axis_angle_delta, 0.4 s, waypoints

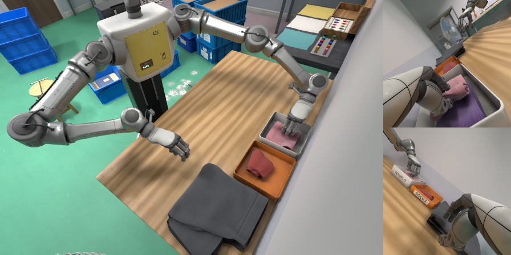R 579 -199 926, 36 15 -92, 84 37 39, 39, tips 14 23 134, 25 79 135, 7 78 135, -11 80 132. L 780 260 861, 5 -24 -97, -23 94 -24, 7, tips 17 -43 133, 25 -66 135, 6 -66 135, -11 -62 131. Base. Camera 955 -396 1601, -51 36 -78, 64 76 -7

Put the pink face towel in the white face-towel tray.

right position: 0.0 0.0 0.0; thumb: 0.0 0.0 0.0; index: 0.0 0.0 0.0
left position: -0.2 0.9 -0.5; rotation: 0.97 0.25 -0.01 2.2; gripper: 0.0; thumb: 0.1 -1.1 -0.4; index: -0.1 0.9 -0.3; middle: 0.0 0.5 -0.2; ring: 0.0 0.1 0.0
base: 0.0 0.0 0.0
